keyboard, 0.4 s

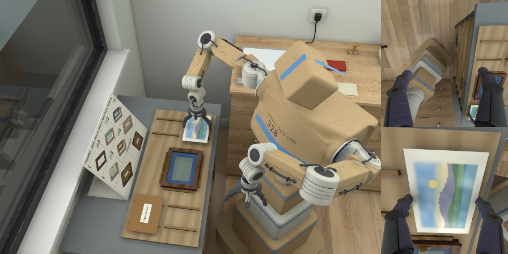R -3 1494 1238, 0 100 0, 99 0 -15, 121, tips 0 -69 147, 0 68 148. L 174 1271 685, -1 100 3, -99 -1 13, 126, tips 0 75 146, 0 -74 147. Base. Camera 1531, -2 77 64, 100 3 0

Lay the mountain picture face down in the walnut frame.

R> d2 r60 s45 k7 q3 l2 x15 L> a17 f13 s8 i13 q5 j3
